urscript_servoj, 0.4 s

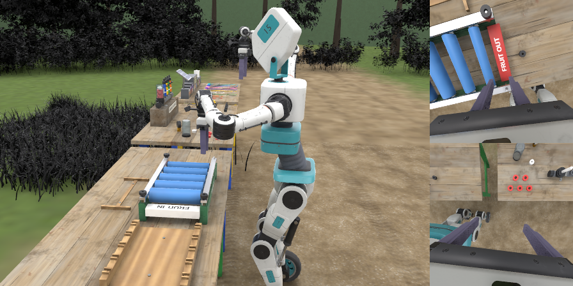R joints 9 130 19 96 -45 108 -162, 309 -403 427, 0 0 -100, 0 -100 0, 128. L joints 77 54 -67 120 89 -105 67, 385 229 148, -1 0 -100, 4 -100 0, 44. Torso joints 367. Base. Camera -44 1922 721, 21 -93 -29, -97 -22 1
servoj([0.1519, 2.2710, 0.3269, 1.6770, -0.7812, 1.8926, -2.8353]) # right
rq_move(0) # right
servoj([1.3364, 0.9440, -1.1724, 2.0948, 1.5613, -1.8246, 1.1626]) # left
rq_move(167) # left
set_torso([0.367])
set_base([0.000, 0.000, 0.0000])

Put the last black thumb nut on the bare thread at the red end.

servoj([0.1516, 2.2713, 0.3274, 1.6760, -0.7797, 1.8934, -2.8353]) # right
servoj([1.3786, 0.6649, -1.3259, 1.8599, 1.4577, -1.7363, 1.2521]) # left
